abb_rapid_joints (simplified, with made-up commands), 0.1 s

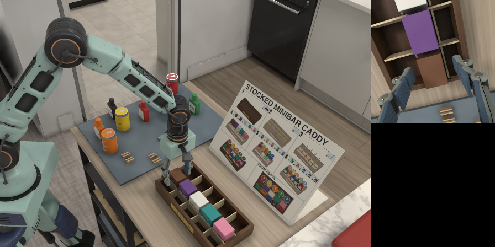R joints -19 34 -5 104 4 42 64, 503 127 956, 0 0 -100, -79 -61 0, 69. Torso joints 418. Base. Camera 541 -671 1909, -1 74 -67, 100 4 2
MoveAbsJ [-18.9,33.9,-5.0,104.0,4.3,42.1,64.0], v10, fine, tool0;
g_MoveTo 69.0;
Set_torso [417.9];
Set_base [0.0,0.0,0.0];

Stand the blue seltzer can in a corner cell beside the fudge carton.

MoveAbsJ [-19.3,32.4,-5.1,103.8,4.0,43.9,64.2], v60, fine, tool0;
Set_base [-0.1,0.0,0.0];
